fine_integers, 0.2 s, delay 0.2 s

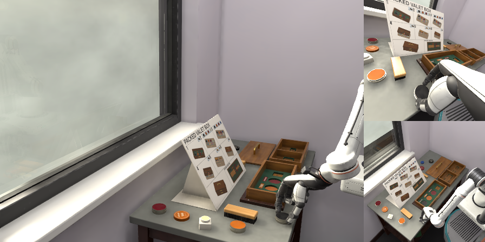R 290 510 27, 20 27 -94, 80 -60 0, 28, tips 21 31 177, 21 101 178, 9 61 94, -14 58 84, -30 58 76. Base. Camera -114 1665 703, 58 -77 -27, -80 -60 1
29045,50986,2748,-26411,-13235,-4596,2823,2125,3128,17678,2148,10058,17816,907,6104,9395,-1378,5777,8379,-3015,5770,7595,0,0,0

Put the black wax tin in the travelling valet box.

30234,50045,6675,-26206,-13584,-4553,1339,2212,4251,17437,2255,9065,17625,907,6204,8995,-1471,5900,7956,-3015,5871,7295,0,0,0
